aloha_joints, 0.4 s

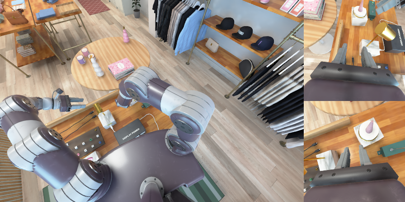R joints -32 9 69 78 67 -19 140, 471 -12 970, 58 1 -82, 2 -100 0, 30. L joints 26 60 14 64 -131 -71 -138, 540 247 995, 10 -75 -66, -99 -13 -1, 45. Torso joints 800. Base. Camera 5 -25 1666, 47 -21 -86, -40 -92 0
[0.456, 1.042, 0.250, 1.109, -2.285, -1.242, -2.410, 0.48, -0.553, 0.156, 1.197, 1.370, 1.168, -0.326, 2.445, 0.32, 0.800, 0.000, 0.000, 0.000]

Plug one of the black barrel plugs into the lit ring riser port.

[0.492, 1.157, 0.323, 1.082, -2.179, -1.120, -2.517, 0.48, -0.553, 0.155, 1.198, 1.370, 1.168, -0.326, 2.445, 0.32, 0.800, 0.000, 0.000, 0.000]
